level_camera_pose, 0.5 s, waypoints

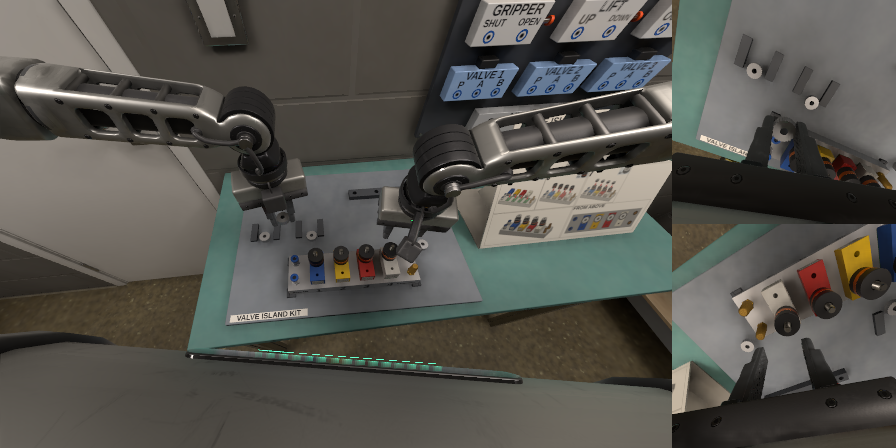R 126 380 223, 2 99 13, -99 0 14, 41. L -108 373 257, 0 100 0, 95 0 30, 24. Base. Head 4 57. Camera 1330, 0 84 54, 100 0 0
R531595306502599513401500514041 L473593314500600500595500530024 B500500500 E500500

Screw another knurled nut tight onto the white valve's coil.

R551605313500600500409500541041 L489594299500600500547500588001
